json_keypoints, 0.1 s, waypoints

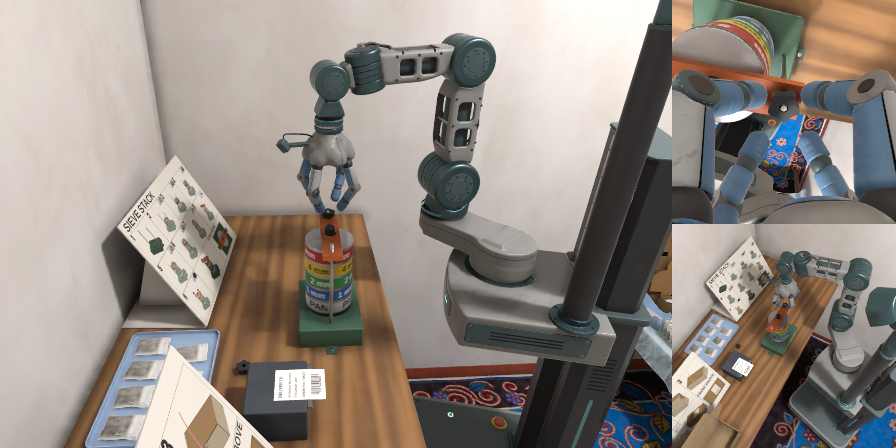R 456 24 1078, 0 0 -100, -30 -95 0, 46, tips 0 -32 157, 32 0 157, 0 33 157, -32 0 157. Base. Camera 264 956 1529, 16 -87 -47, -98 -19 2
{"arm": {"points": [455.7, 24.3, 1198.1, 465.8, 55.4, 1078.1, 445.8, -7.3, 1078.2], "thumb": [0.0, -32.3, 157.1], "index": [32.3, 0.0, 157.2], "middle": [0.0, 32.5, 157.3], "ring": [-32.4, 0.0, 157.0]}, "base": [0.0, 0.0, 0.000]}

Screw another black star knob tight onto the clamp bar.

{"arm": {"points": [481.7, 82.9, 1232.6, 484.6, 116.0, 1112.7, 479.5, 50.1, 1112.6], "thumb": [0.0, -33.0, 156.5], "index": [32.4, 0.0, 156.5], "middle": [0.0, 32.6, 157.2], "ring": [-32.8, 0.0, 156.8]}, "base": [0.8, 0.0, 0.000]}
